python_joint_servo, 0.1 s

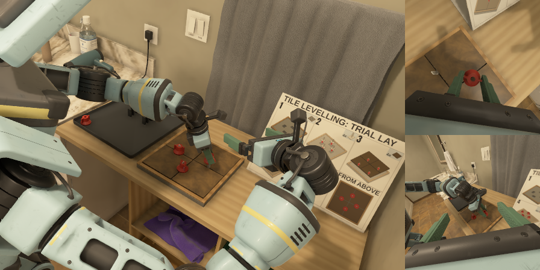R joints 69 52 -14 86 -60 84 -50, 541 -315 324, 23 92 -31, 97 -26 -4, 110. L joints 95 -9 -76 51 -125 69 26, 628 -121 79, 36 -23 -91, -55 -84 0, 38. Torso joints 443. Base. Camera 22 -675 752, 57 57 -59, 76 -63 13
right.servo_j([1.205, 0.911, -0.242, 1.502, -1.040, 1.460, -0.867])
right.gripper.move(0.110)
left.servo_j([1.662, -0.157, -1.319, 0.887, -2.176, 1.210, 0.451])
left.gripper.move(0.038)
torso.move(0.443)
base.move(0.000, 0.000, 0.000)

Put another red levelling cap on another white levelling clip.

left.servo_j([1.654, -0.159, -1.324, 0.880, -2.182, 1.196, 0.449])
left.gripper.move(0.028)
